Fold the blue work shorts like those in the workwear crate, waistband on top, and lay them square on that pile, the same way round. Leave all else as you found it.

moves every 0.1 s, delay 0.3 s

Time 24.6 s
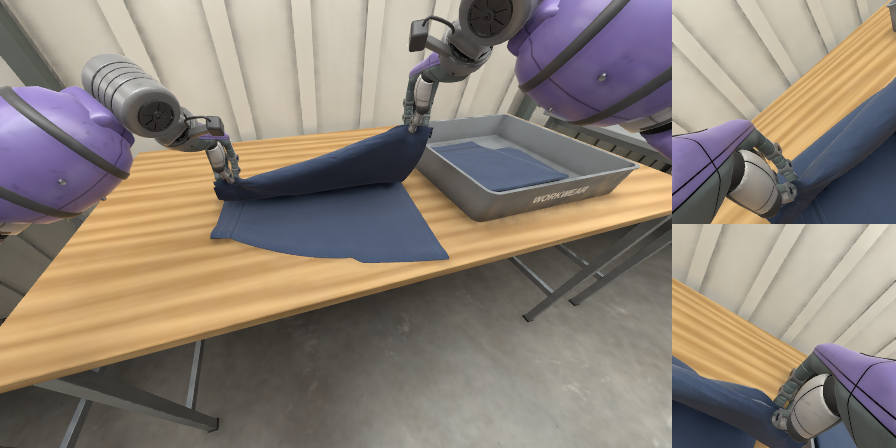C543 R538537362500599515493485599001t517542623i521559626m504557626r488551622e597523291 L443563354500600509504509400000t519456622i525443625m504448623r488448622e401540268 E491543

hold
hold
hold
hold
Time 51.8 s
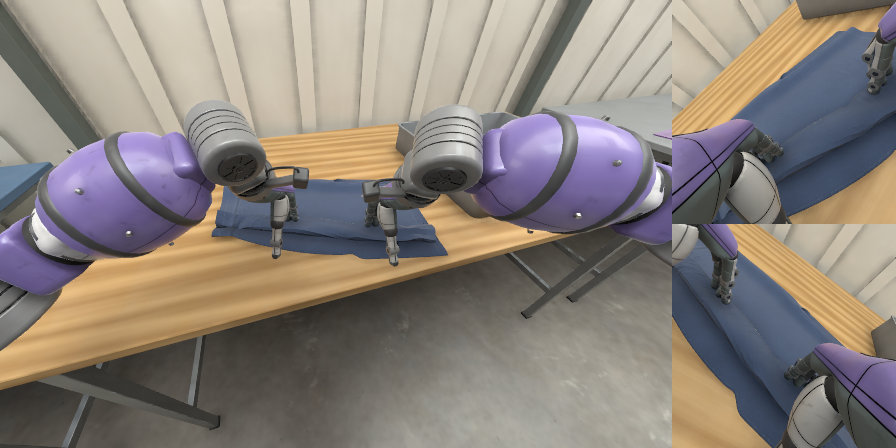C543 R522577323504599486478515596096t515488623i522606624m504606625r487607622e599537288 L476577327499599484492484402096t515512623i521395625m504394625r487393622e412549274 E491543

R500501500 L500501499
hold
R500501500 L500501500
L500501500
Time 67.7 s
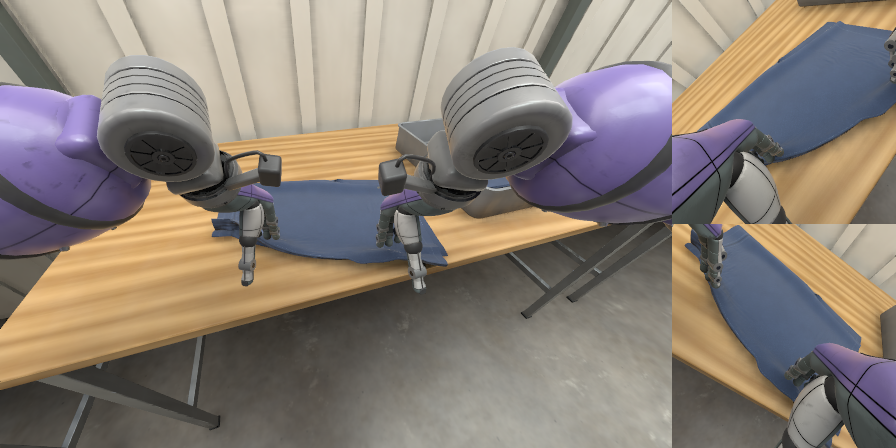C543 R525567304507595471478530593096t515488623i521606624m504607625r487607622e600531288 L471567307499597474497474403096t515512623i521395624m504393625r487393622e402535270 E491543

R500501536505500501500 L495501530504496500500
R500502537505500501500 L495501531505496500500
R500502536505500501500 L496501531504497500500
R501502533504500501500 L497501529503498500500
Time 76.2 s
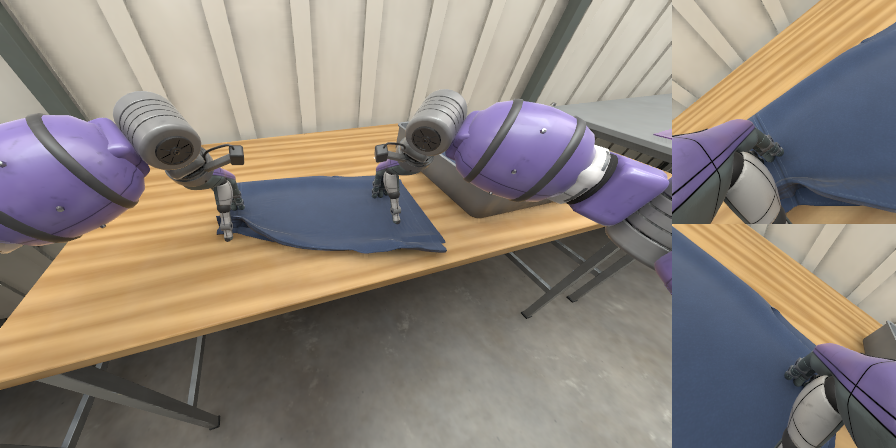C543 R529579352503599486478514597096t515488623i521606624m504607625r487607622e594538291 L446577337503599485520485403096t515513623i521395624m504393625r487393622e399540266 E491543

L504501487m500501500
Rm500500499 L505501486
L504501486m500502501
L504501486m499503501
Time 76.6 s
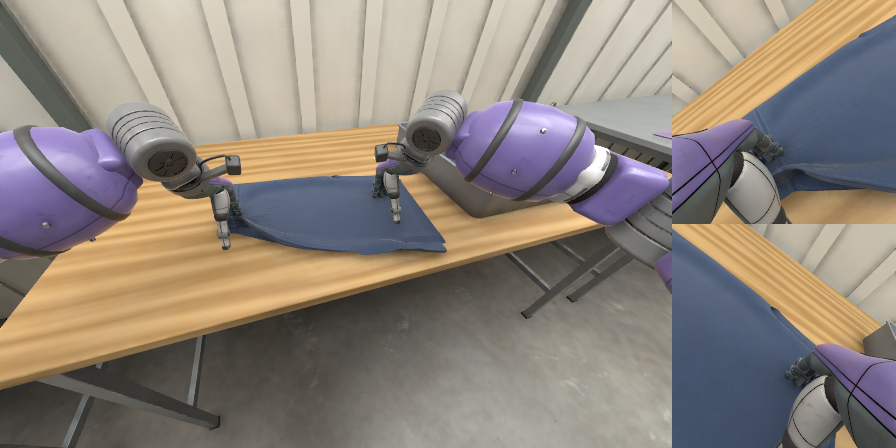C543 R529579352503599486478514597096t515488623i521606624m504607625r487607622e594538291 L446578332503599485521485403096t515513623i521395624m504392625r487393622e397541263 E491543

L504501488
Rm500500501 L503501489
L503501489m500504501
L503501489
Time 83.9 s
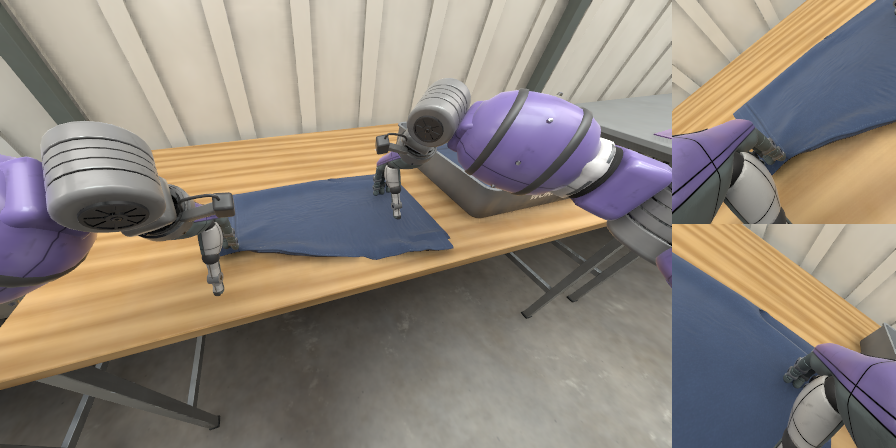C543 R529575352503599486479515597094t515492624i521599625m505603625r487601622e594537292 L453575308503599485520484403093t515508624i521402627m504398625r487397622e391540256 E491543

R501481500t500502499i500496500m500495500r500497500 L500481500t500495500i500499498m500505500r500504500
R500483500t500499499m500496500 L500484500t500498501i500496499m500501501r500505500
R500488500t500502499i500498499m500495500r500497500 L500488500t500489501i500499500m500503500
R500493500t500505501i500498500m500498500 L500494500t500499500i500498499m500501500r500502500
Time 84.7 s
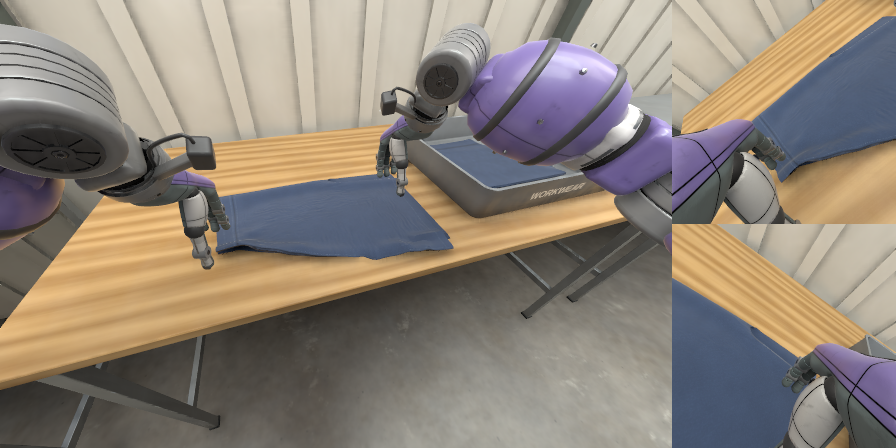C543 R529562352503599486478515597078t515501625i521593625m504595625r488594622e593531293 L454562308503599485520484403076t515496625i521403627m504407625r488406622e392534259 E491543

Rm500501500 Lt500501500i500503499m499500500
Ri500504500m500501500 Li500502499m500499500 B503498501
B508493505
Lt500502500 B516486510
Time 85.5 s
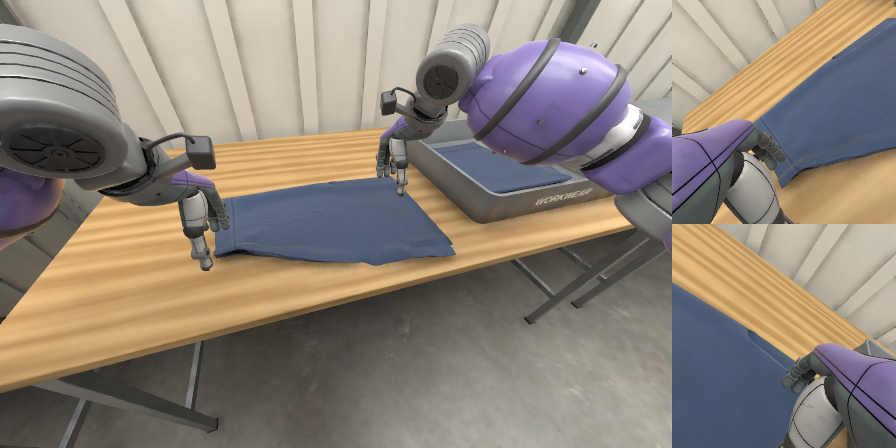C543 R529562352503599486478515597078t515500624i521593626m504594625r488594622e592531292 L454562308503599485520484403078t515499625i521404625m504407625r488406622e392534259 E491543

B543465525
B542466524
B539468523
B535471520
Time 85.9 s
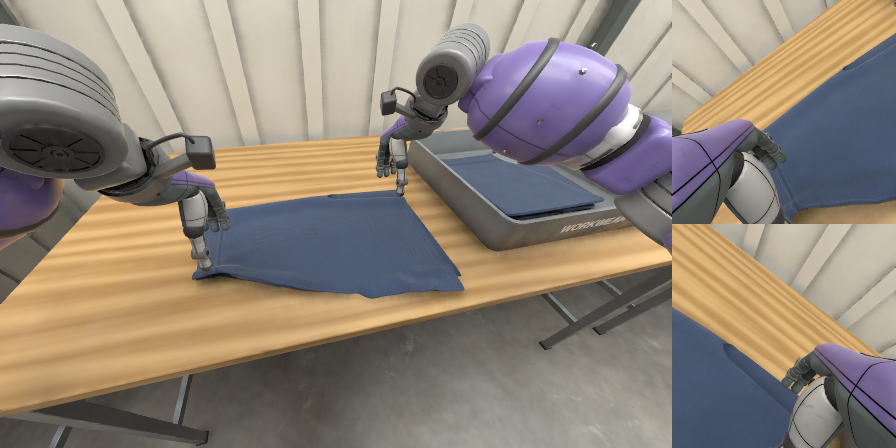C543 R529562352503599486478515597078t515500624i521593626m504594625r488594622e592531290 L454562308503599485520484403077t515499625i521406625m504407625r488406622e391534258 E491543

B529476517
B522482513
B513489508
hold
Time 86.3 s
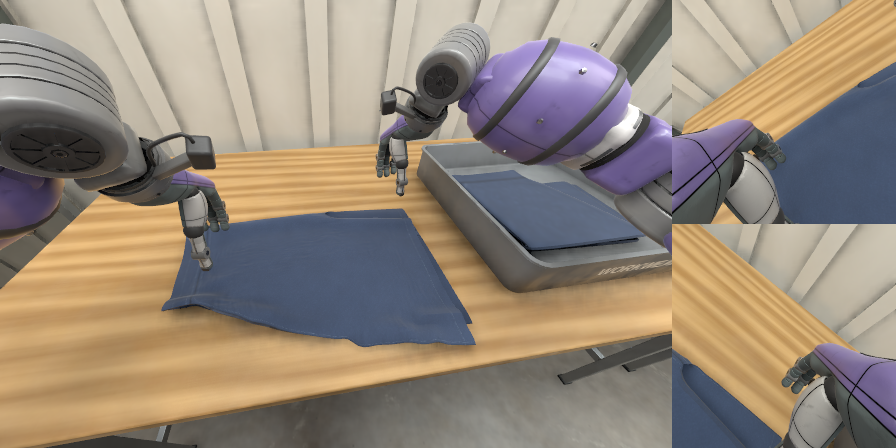C543 R529562352503599485478515596078t515500624i521593626m504594625r488594622e592531291 L453562307503599484520484403077t515499625i521406625m504407625r488406622e392534258 E491543

hold
hold
hold
hold
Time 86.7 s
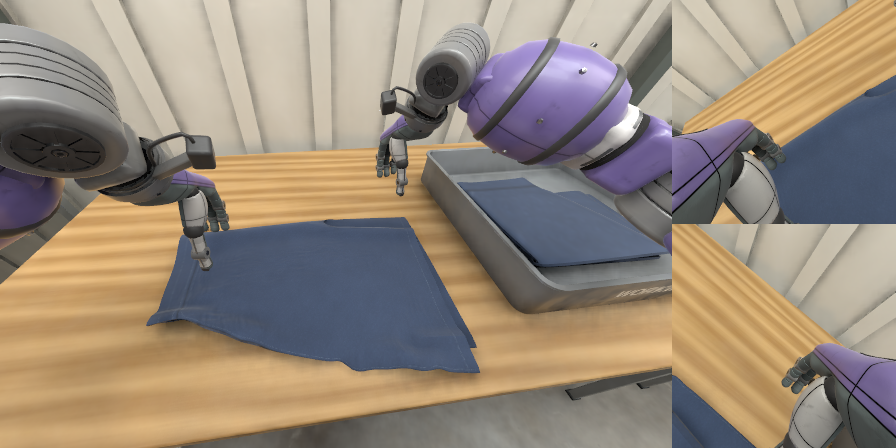C543 R529562352503599485478515596078t515500624i521593626m504594625r488594622e592531293 L453562307503599484520484403077t515499625i521406625m504407625r488406622e392534259 E491543

hold
hold
R492498498501498500500t500501500r500499500 L499500498501503500500t500501500r500501500
R484496495502496501500t500505500i500498500m500499500r500498500 L497500495502506500500t500496500i500503500m500502500r500503500
R477495493502495501500t500502500m500498500 L496500493502508500500t500499500i500502500r500502500
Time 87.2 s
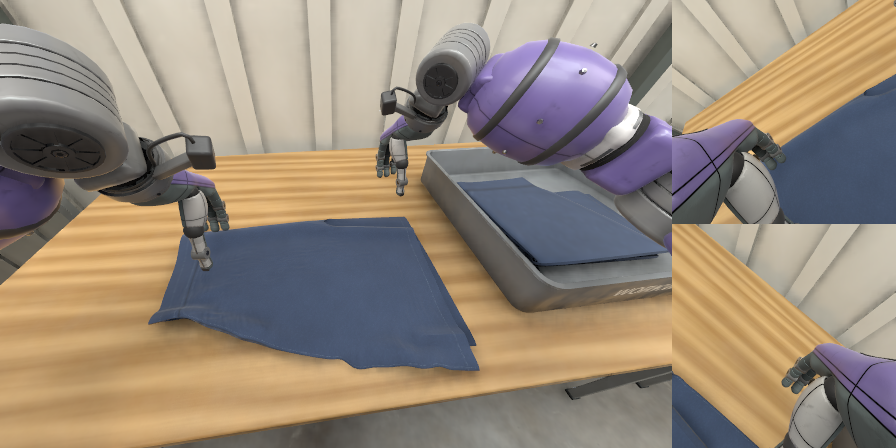C543 R529562352503599485478515597078t515500624i521593626m504594625r488594622e593531293 L454562307503599485520484403077t515499625i521406625m504407625r488406622e392534259 E491543

R475494493502494501500t500505500i500498500r500497500 L495500493502509499500t500497500i500502500r500503500
R473495493502493501500t500511500i500493500m500495499r500498500 L495500493503510499500t501488500i500507500m500505500
R472495492502493501500t500502500i500497500m500496500r500497500 L495500493503510499500t500497500i500503500m500503500r500503500
R469495491503493501500t500504500i500497500m500498500 L495500492503511499500t500495500i500504500m500503500
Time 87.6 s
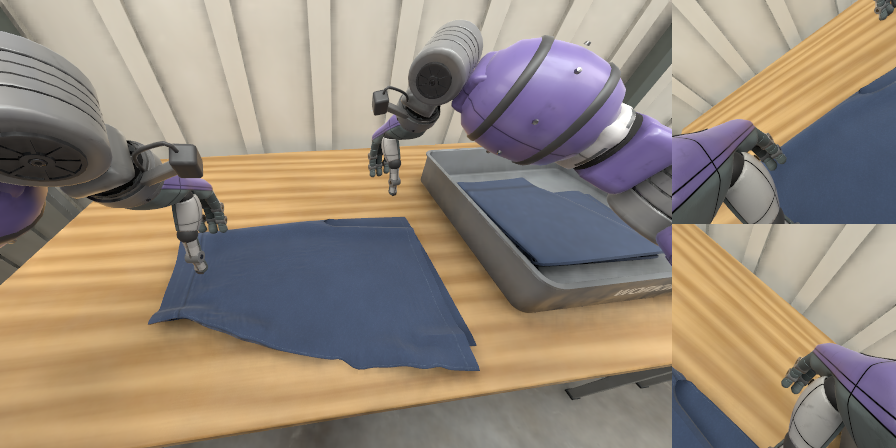C543 R524561350503599488474513596074t515503624i521592626m504593625r488592622e591531295 L453562306502599486513486402074t515497625i521408625m504408625r488408622e390535256 E491543

R467495490503492501500t500497500m500498501r500498500 L494500492503512499500t500503499i500501500r500502500
R464496490503491501500m500498500r500498500 L493500491503513499500m500501500r500502500
R463496490502491502500t500499500i500498500m500497500r500498500 L494500491503513499500t500500499i500502500m500502500r500502500
R463497489502491502500t500503500i500499500m500500499r500497500 L494500491503513500500t500496500i500502500r500503500
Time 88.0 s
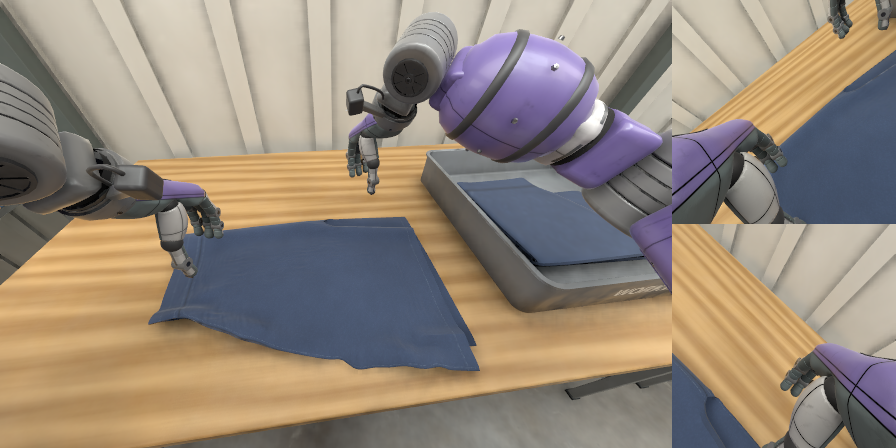C543 R512559347503600491465509593064t515509625i521587626m504589625r488589622e585531298 L451562303501600490498490400064t515492625i521413625m504412625r488411622e386535249 E491543

R462497489503491501500t500509500i500496500m500499500r500496500 L494500492503513500500t500497500m500502500r500502500
R460498489503491501500t500500499i501500500r500497500 L493500492503514499500t500496500m500501500r500503500
R460498489502491501500t500506500i500495500m500496500r500497500 L493501492503514499500t500492500i500504500m500502500r500503500
R461499489501491501500t500499500i500498500m500498500 L494501492502513500500t500499500i501500500m499500500r500503500
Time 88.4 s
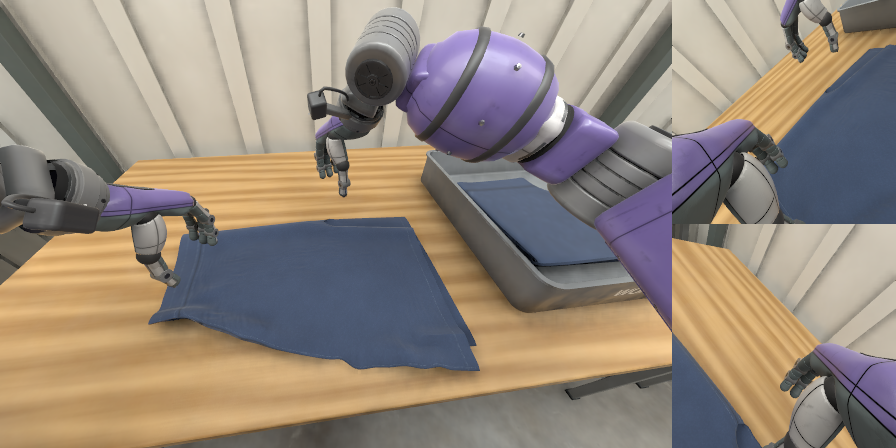C543 R497557343502600495453505588063t515508625i521586626m504586625r488587622e577530301 L448562300501600494480495402062t515491624i520415625m504414625r488413622e382535239 E491543

R460499489501491501500t500503500i500499500r500497500 L494501493502513500500t500495500i500503500m500502500r500503500
R460500490501491501500t500509499i500496500m500497500 L494501494501513500500t500502500i500502500m500502500
R461500489501491501500t500501500i500497500m500496500r500498500 L493500494501513500500t500498500i500502500m500501500r500503500
R463501490501491501500t500503500i500496500m500498500 L494501495501513500500t500492500i500505500m500502500
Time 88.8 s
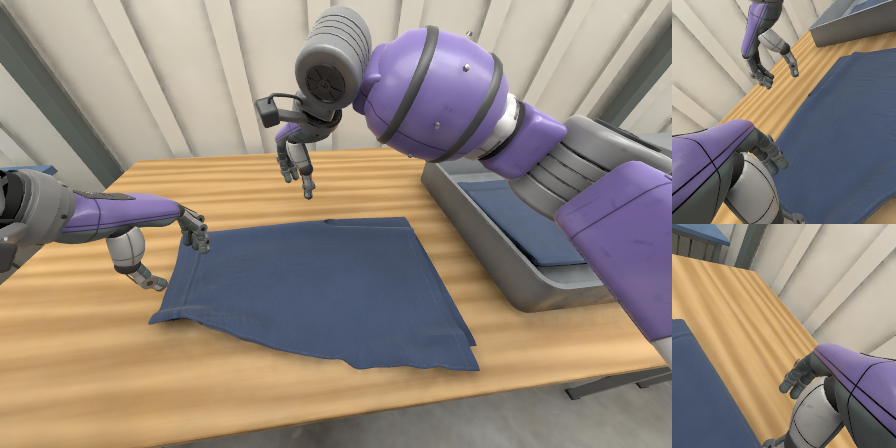C543 R481556338501600498442502581054t515514624i521582626m504584625r488583622e565530304 L445562296500600499461499408054t515485624i521417625m504415625r488417622e379534230 E491543

R463502490501491501500t500497500i500499500m500497500r500498500 L495502495500512500500t500499500i500503500m500505500r500502500
R465506491501492501500t500498500 L495504496500511500500t500497500i500503500m500502500
R466509491501492501500t500499500i500499500r500498500 L495506496500511500500t500503500m500504500r500502500
R468512492500493500500m500498500 L495507497500511500500
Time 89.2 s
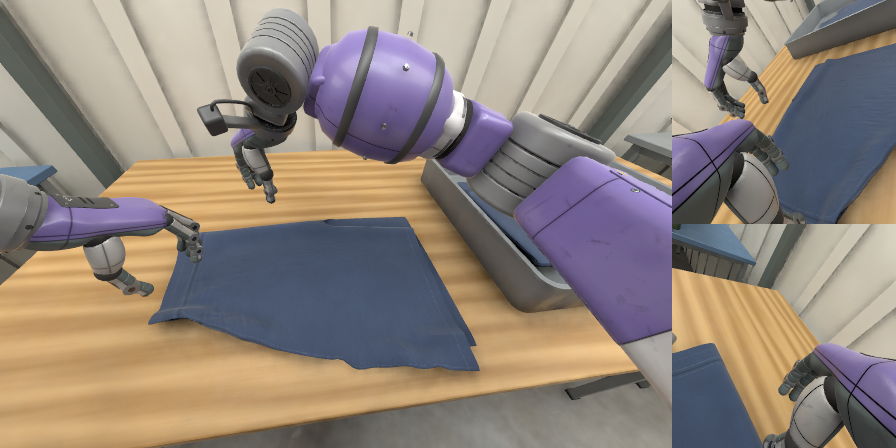C543 R464556334500600499432501573048t515517624i521579626m504581625r488581622e553529306 L443562294500600500444500417050t515483624i521420625m504417625r488420622e378532223 E491543

R470513492500493500500r500498500 L496507497500510500500
R472515493500494500500t500504500i500497500 L496508498500508500500
R474516493500494500500t500501500i500499500m500499500 L496508498500508500500r500501500
R476515494500495501500t500504500i500497500m500499500 L497508498500507500500t500496500i500503500m500501500
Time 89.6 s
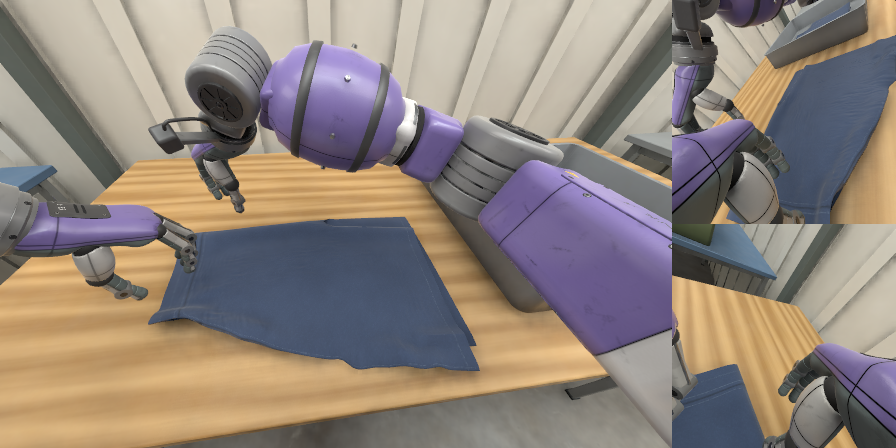C543 R450560330500600500424500565047t515516624i521578626m504579625r488579622e542530305 L441564292500600500431500427046t515483624i521423625m504422625r488422622e377532220 E491543

R479513494500495501500t500499500i500499500m499500500 L497507498500507500500t500499500i500501500r500501500
R481512495500496500500i500500499m500499500e485500496 L498506499499506500500t500496500i500503500m500502500
R484510496500496500500i500501500e488495497 L498505499499505500500t500501500i500499500m500501500
R490506498e494496498
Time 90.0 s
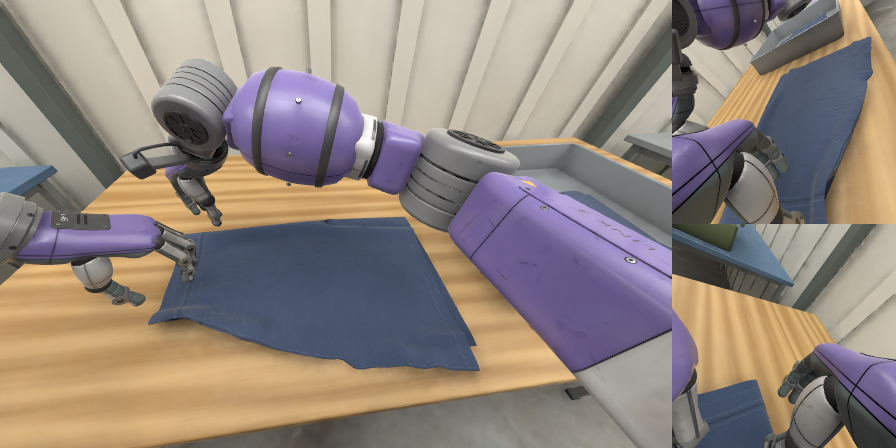C543 R439566327500600500419500558044t515518624i521576626m504577625r488577622e533533304 L439568291500600501423500436045t515483624i521423625m504422625r488422622e377532218 E491543

Re497497500 Li500499500
L500500500
hold
R501500500 L500501500
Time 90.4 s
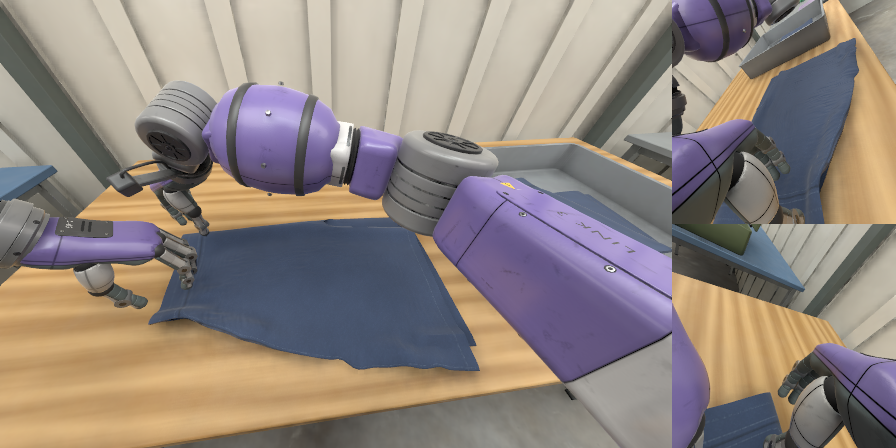C543 R433570325500600500415500553044t515517624i521576625m504576625r488577622e527532302 L439570291500600500419500441043t515482624i521424625m504424625r488423622e377533218 E491543

R500503500 L500504501
R500507499e501499500 L500507501
R500511499e502499500 L501510502
R500512500e501497501 L501512502
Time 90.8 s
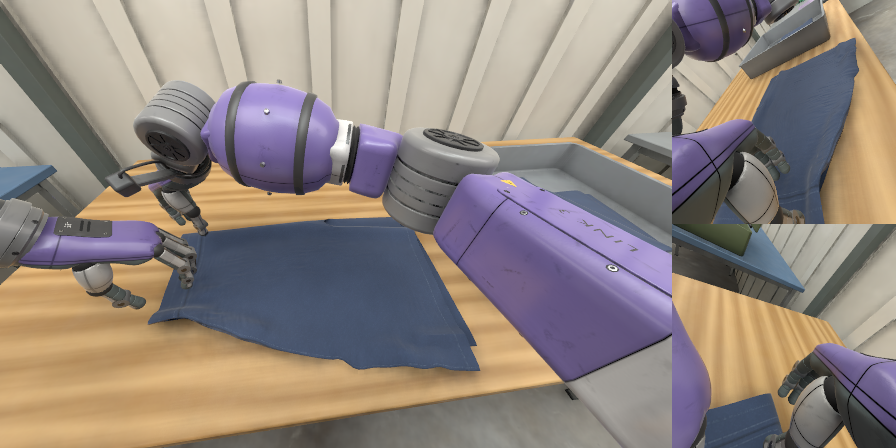C543 R433570325500600500416500553044t515517624i521576626m504576625r488577622e528531302 L439570291500600500419500441043t515482624i521424625m504424625r488423622e377533218 E491543

R500513499e501499501 L501514502
R500513499e500499501 L500513502
R500510499e501499500 L500510502501500500500
R500509500e500498500 L501509501
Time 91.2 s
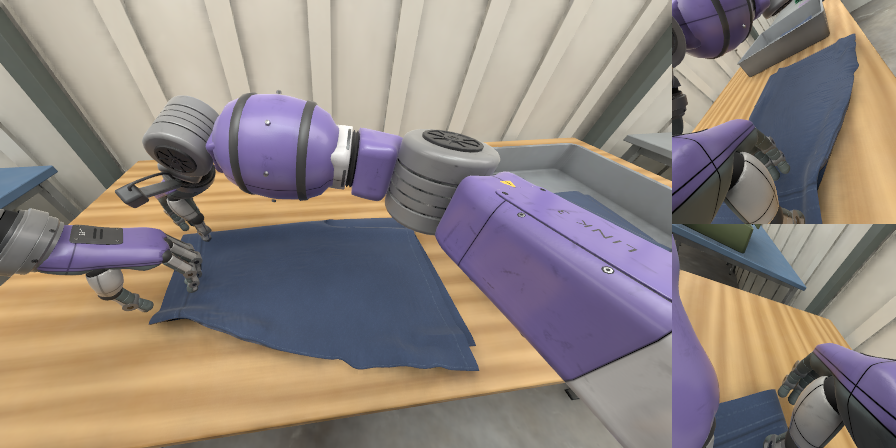C543 R433574325500600500416500554044t515517624i521576626m504576625r488577622e528531303 L439574292500600500419500441043t515482624i521424625m504424625r488423622e377534219 E491543

R500505500
L500503500
hold
hold
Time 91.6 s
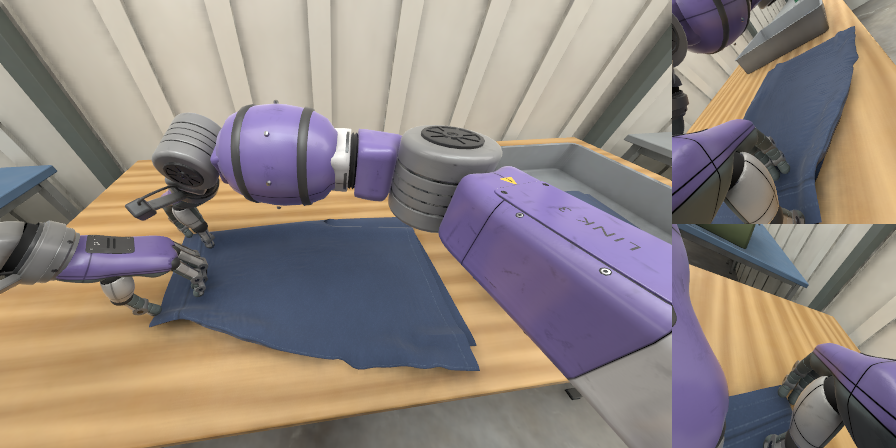C543 R433578325500600500416500554044t515517624i521576626m504576625r488577622e528531303 L439578292500600500419500441043t515482624i521424625m504424625r488423622e377535219 E491543

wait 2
R500502500 L500501500
R500503500 L500502500
R500504500 L500504500
R500504500 L500504500
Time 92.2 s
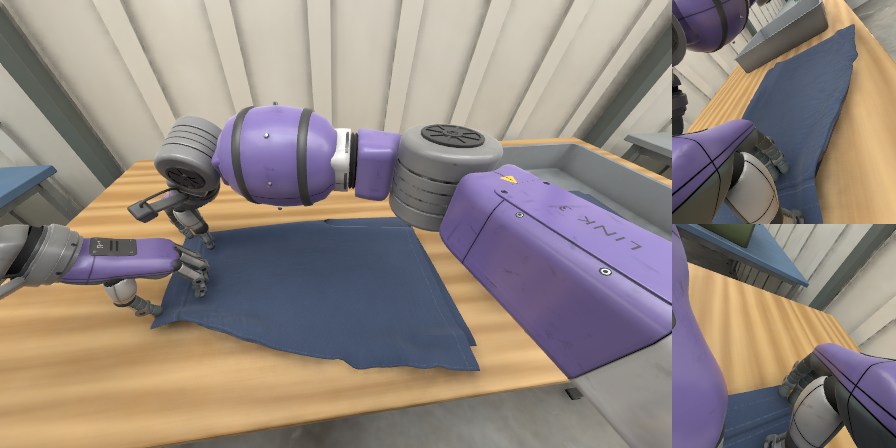C543 R433579325500600500416500554044t515517624i521576626m504576625r488577622e529530303 L439579292500600500419500441043t515482624i521424625m504424625r488423622e377535219 E491543

R500504500 L500504500
R500504500 L500504500
R500504500 L500504500
R500504500 L500503500
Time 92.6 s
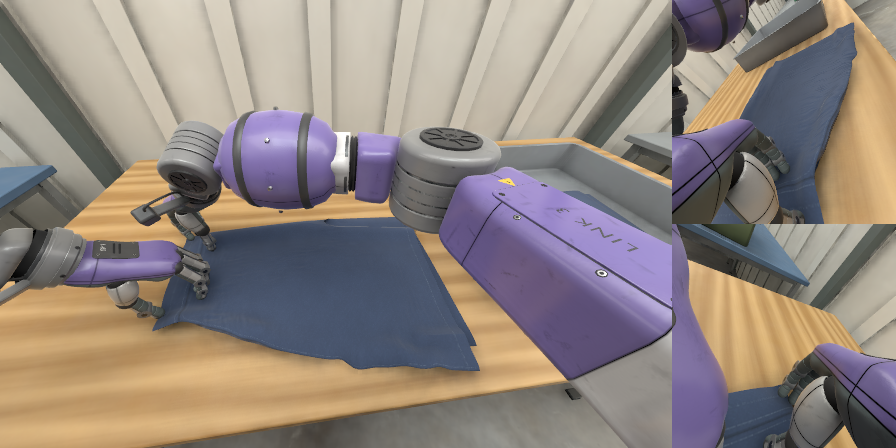C543 R433580325500600500416500554044t515517624i521576626m504576625r488577622e529531303 L439580292500600500419500441043t515482624i521424625m504424625r488423622e377535219 E491543

R500504500 L500503500
L500504500
Rm499501501
R500504500 Lm500498501
Rt501500501 Li501499500
Rt501502501i500499500m500499500r500497500 Lt500498501i500501500m500501501r500502500
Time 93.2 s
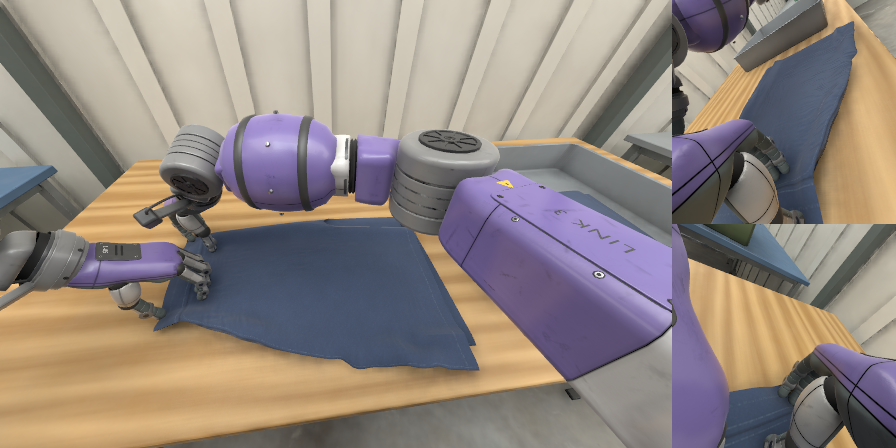C543 R433581325500600500416500553043t515518624i521576626m504576625r488577622e528532303 L439581293500600501419501441043t515483624i521424625m504425625r488423622e377535219 E491543

Rt501505500i500497500m501498500r500492500 Lt500494500i500503500m500501500r500507500
Rt501511498i500493499m501496499 Lt501488498i500507499m500503499
R500505500t501513498i500492499m500495499 Lt501485497i500509499m500504499r500506500
R500504500t501513498i500493499r500497500 Lt501486497i500508498m500505499
Rt501512498i500495499m500496500 L499503500i500507499r500503500
R500504500t501513498i500495499m500496500r500497500 L499503500t500493499i500507499m500504500r500503500
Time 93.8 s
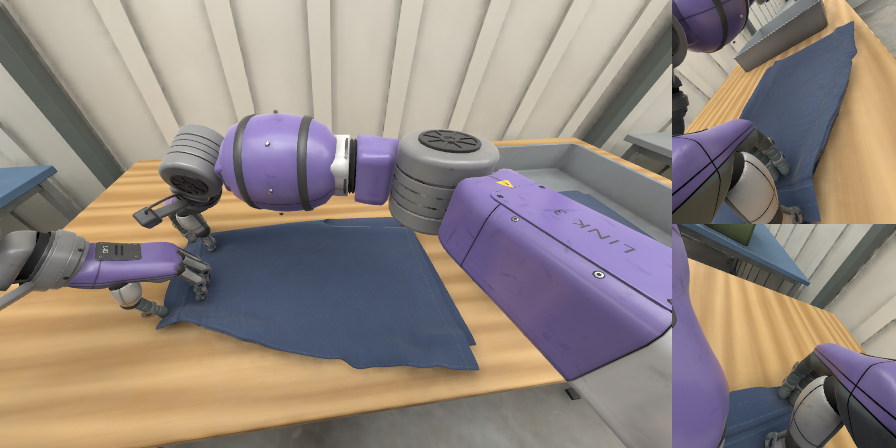C543 R433581325500600500416500554037t515521624i521572625m504574625r488570622e528532303 L439581293500600501419501441034t515477624i521428625m504426625r488429622e377535219 E491543

Ri500495499m500496500r500497500 L499504500m500504500r500503500
Rt500509499i500497500r500497500 Lt500498500r500504500
Rt500505499r500497500 Lt500502501i500502500r500504500
Rt500504499r500497500 Lt500503501
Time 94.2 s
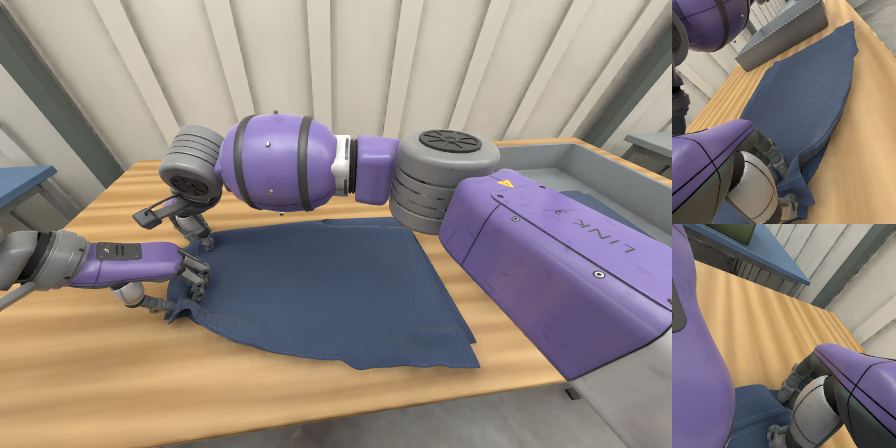C543 R433581324500600500415500553025t516527624i521566624m504569625r488567622e528532303 L439581293500600501419501441019t516466622i521434624m504430624r488432622e377536219 E491543

R499504501t500503499i500501500r500499500 L499504500t500503501
R499504500t499498501i500502501m500499501r500503500 Lt500501501i500502500m500503501r500502499
Rt500503499i500501500r500499500 Lt500496499i500505499m500504500
Rt500509498i500497499m500499499 Lt500493498i500506499m500504500r500502500
R500504500t501514497i500493499m500497499 Lm500504499r500502500
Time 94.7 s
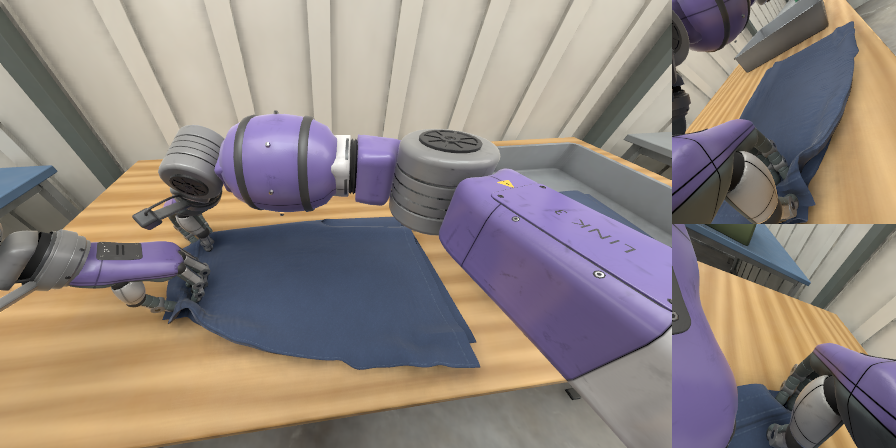C543 R433581324500600500415500553023t516527624i521564624m504567625r488563622e528532303 L439581293501600501419501441018t516467622i521435625m504432624r488436622e377536219 E491543

Rt501516497i500493499m500497499 Li500505499
Rt502523492i499490497m500495498 Lt501493498i500507498m501505499r500502500
R500504501t502524491i499489496m500494498r500498500 L499504499t501490497i500508498m501505499
Rt501521492r500497500 L499504499t502484494i500512496m501507498
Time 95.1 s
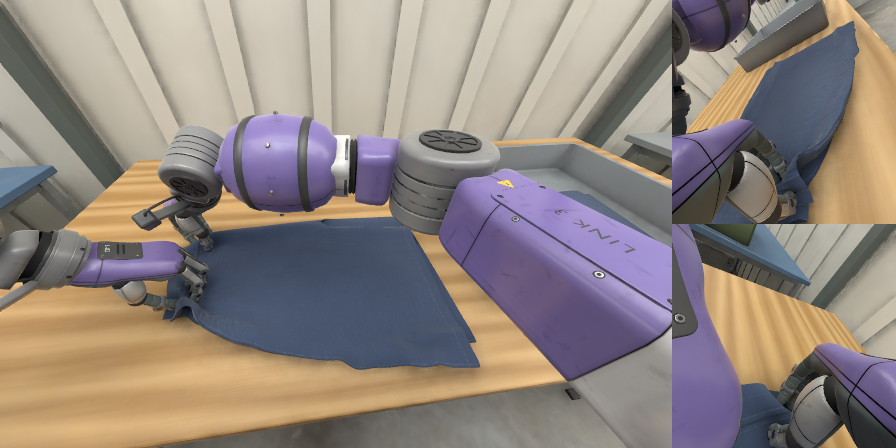C543 R433581324500600500415500553021t516529623i521563624m504566624r488563622e528532303 L439581293500600501419501441012t516463621i521437624m504434624r488438622e377536219 E491543

R499503501t501520492i500491497m500495499 L499504499t502483493i500513496m500507498r500501500
Rt501522490i500489496m501495499r500498500 Lt503483492i499515495m500507498r500502500
R499504501t502523490i500488496m501495499r500498500 L499504499t503484493i499515495m500507499r500503500
Rt502524490i499487496r500498500 Lt503483492i499516494m500507498
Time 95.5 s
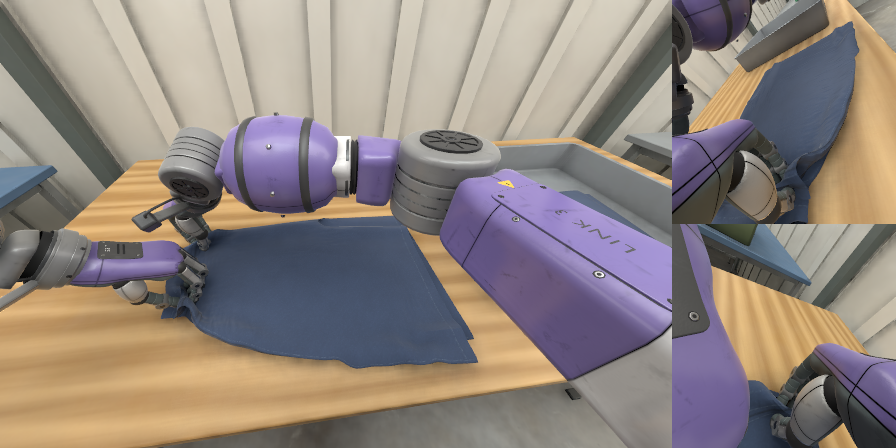C543 R433581324500600500415500553007t517537622i520557623m504560623r488561622e529532303 L439581294500600501419501441005t515458620i521439624m504438624r488439622e377536219 E491543

R500504501t502524489m500495498r500498500 L499504500t504482492i500516494m500508498r500503500
Rt502525489i499486495m500494499r500497500 Lt504481491i500517494r500503500
R500504501t502525488i499485494m500493498 Lm501508497
Rt502526488 Li499518493m501508497r500503499
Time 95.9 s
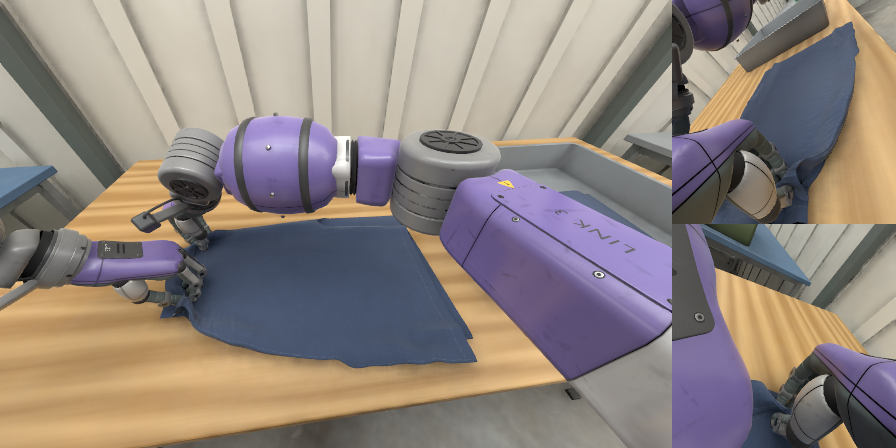C543 R433581323500600500416500553004t517539622i521557624m505559623r488558622e529532303 L439581294500600501419501441001t515456620i520440624m504440624r487441622e377536219 E491543

R500504500i499484494r500498499 L499505500t503480490
Rm500494498 Lm500508497
Rt503527488m500493498r500498500 L499504499r500502500
Rr500498500 Lm500508497
Ri501483493m501493497
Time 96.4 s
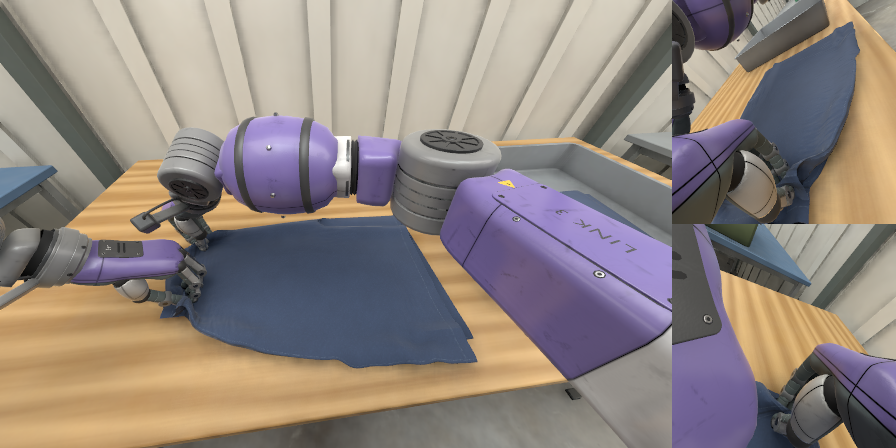C543 R433581323499600500415500553003t516539622i519557624m504557624r488556622e529532303 L439581294500600501419501441001t515457621i521441625m504441624r487443622e377536220 E491543

Rt503528487m501492497r500497500 Li499518493
Lt503479490
Ri499482493
Rr500498499 Lm500509497r500502499
Rt502529486
Ri500482492m501492496 Li499519493
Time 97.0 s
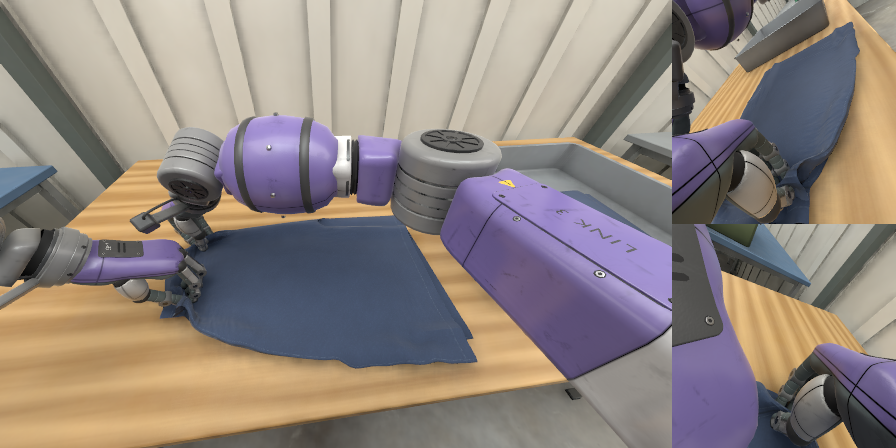C543 R433581323499600500416500553003t517539623i520557625m504556624r488553622e529532303 L439581294500600501419501441001t515457621i521441625m504441624r487444622e377536220 E491543

R499505501 L498504499t503478490
R494504500 L493503498t503478489r501502500
R487502499 L487502497t503477489i497519492m501509497r501502500
R482500498 L482500496r500503500
R480498498 L479498496498500501500
R480495498 L480495496i497520492m501509496
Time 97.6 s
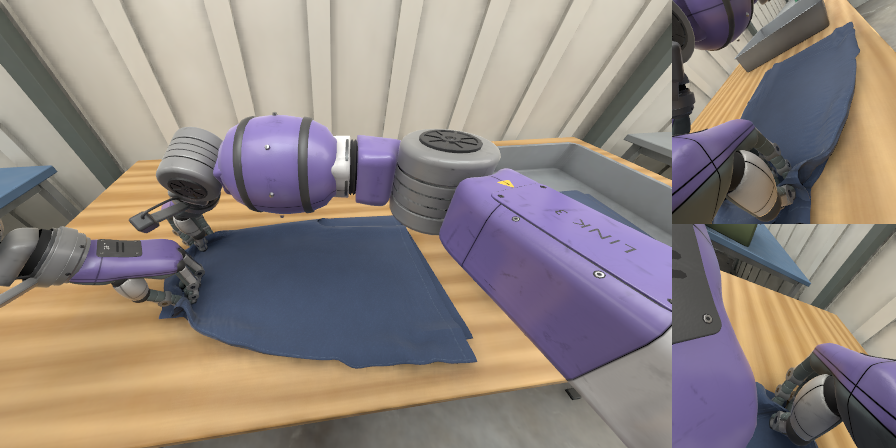C543 R432581323500600500416500554003t517538624i525555625m505556624r487553622e528532303 L438581294500600501419501441000t517457622i523441626m503443624r487445622e377536219 E491543

R481493498501501500500 L481493497t503476489
R483490498 L483491497t503476488
R487489499i495484493 L487489498i501521491
R492488500 L492488499m501510495r501502499
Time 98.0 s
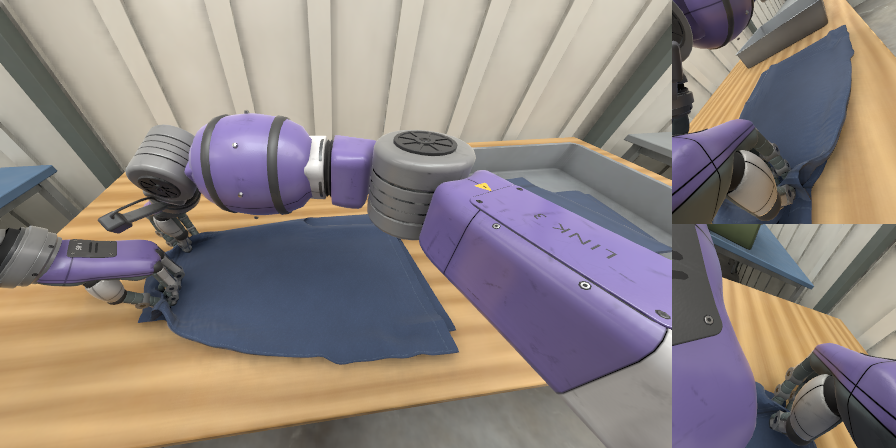C543 R425580322500600499416500554002t518538624i525555625m505556624r487553622e521531300 L431580292500600500419499441000t516457622i521441626m504443625r487447622e377533215 E491543

R496487500 L496487499i500522491
R500485501500500500500i497483493 L500486499
R502484501 L502485499i494520492r500502500
R505483502i498483492 L505483500
